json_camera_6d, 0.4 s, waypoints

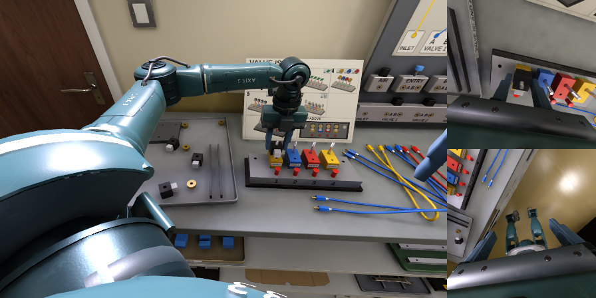R 264 49 173, 0 77 64, 70 46 -55, 110. L 159 -12 565, 0 77 64, 100 3 -4, 40. Base. Head 46 40. Camera 1354, 0 -77 -64
{"right": {"position": [0.264, 0.049, 0.173], "rotation": [0.717, -0.448, 0.535, 0.697, 0.462, -0.549], "gripper": 0.110}, "left": {"position": [0.159, -0.012, 0.565], "rotation": [0.054, -0.639, 0.768, 0.999, 0.033, -0.043], "gripper": 0.040}, "base": [0.000, 0.000, 0.000], "head": [0.799, 0.696]}

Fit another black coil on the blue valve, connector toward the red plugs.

{"right": {"position": [0.264, 0.049, 0.173], "rotation": [0.717, -0.448, 0.535, 0.697, 0.462, -0.549], "gripper": 0.110}, "left": {"position": [0.156, -0.034, 0.548], "rotation": [0.028, -0.639, 0.769, 1.000, 0.016, -0.023], "gripper": 0.040}, "base": [0.000, 0.000, 0.000], "head": [0.797, 0.696]}
